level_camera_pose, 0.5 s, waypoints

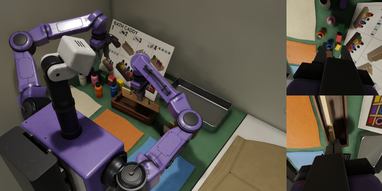R -13 935 934, 0 100 0, 55 0 84, 7. L -207 860 1140, 0 100 0, 64 0 76, 45. Base. Camera 1062, 0 70 71, 100 0 0
R497734483500600500555500584007 L448715535500600500564500576045 B500500500

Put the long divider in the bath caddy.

R489737489500600500555500584001
